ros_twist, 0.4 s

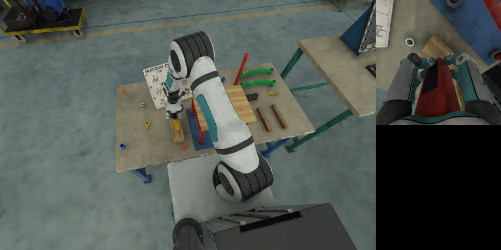R 566 141 137, 0 0 -100, -97 22 1, 45, tips 0 -23 146, 25 -7 145, 20 27 146, -19 28 146, -27 -8 146. Base. Head -12 62. Camera 6 175 1033, 46 -10 -88, -21 -98 0

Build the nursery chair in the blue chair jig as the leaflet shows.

twist: {linear: {x: -0.001, y: 0.000, z: 0.077}, angular: {x: 0.00, y: 0.00, z: 0.00}}
gripper: {position: 0.030}
thumb: {thumb_x: 0.000, thumb_y: 0.000, thumb_z: 0.000}
index: {index_x: 0.000, index_y: 0.000, index_z: 0.000}
middle: {middle_x: 0.000, middle_y: 0.000, middle_z: 0.000}
ring: {ring_x: 0.000, ring_y: 0.000, ring_z: 0.000}
little: {little_x: 0.000, little_y: 0.000, little_z: 0.000}
cmd_vel: {linear: {x: 0.000, y: 0.000}, angular: {z: 0.000}}
head: {pan: 0.00, tilt: 0.00}
